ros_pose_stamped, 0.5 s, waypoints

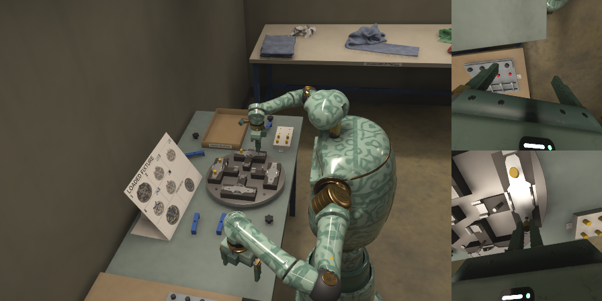R 433 -339 936, 0 0 -100, 0 -100 0, 13. L 341 451 1045, 0 0 -100, -94 34 0, 110. Base. Camera 106 1190 2126, 25 -76 -61, -97 -24 -9
right_pose: {position: {x: 0.4334, y: -0.3393, z: 0.9356}, orientation: {x: -1.000, y: 0.001, z: 0.002, w: 0.001}}
right_gripper: {position: 0.0126}
left_pose: {position: {x: 0.3408, y: 0.4506, z: 1.0454}, orientation: {x: -0.573, y: 0.820, z: 0.000, w: 0.002}}
left_gripper: {position: 0.1100}
base: {forward: 0.0000, left: 0.0000, turn_left: 0.000}

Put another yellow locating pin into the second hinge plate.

right_pose: {position: {x: 0.4328, y: -0.3386, z: 0.9092}, orientation: {x: -1.000, y: 0.003, z: 0.005, w: -0.001}}
right_gripper: {position: 0.0000}
left_pose: {position: {x: 0.3409, y: 0.4507, z: 1.0453}, orientation: {x: -0.573, y: 0.820, z: 0.000, w: 0.002}}
base: {forward: 0.0001, left: 0.0006, turn_left: -0.001}
